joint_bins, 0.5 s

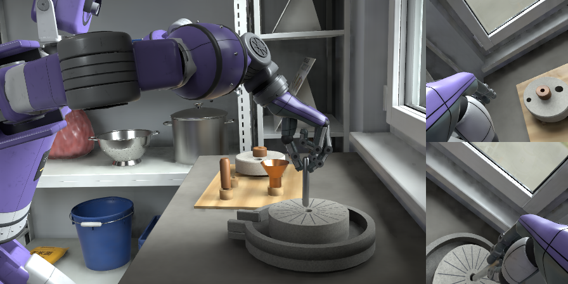R joints 134 56 -99 105 -115 70 -119, 590 -237 161, 0 -1 -100, 99 -12 0, 3, tips 15 36 124, 24 53 125, 7 55 125, -10 42 56. L joints 75 79 -14 114 77 -88 26, 477 382 241, 0 0 -100, -100 0 0, 96, tips 15 12 123, 21 -106 124, 4 -106 125, -12 -107 122. Torso joints 353. Base. Camera 387 -1031 373, 4 98 -20, 100 -6 -5

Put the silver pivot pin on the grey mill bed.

124 124 125 131 114 128 137 0 129 128 128 128 128 128 128 128 128 128 129 127 128 128 128 128 128 128 128 255 128 128 128 128 128 128 128 128 128 128 128 128 128 128 128 128
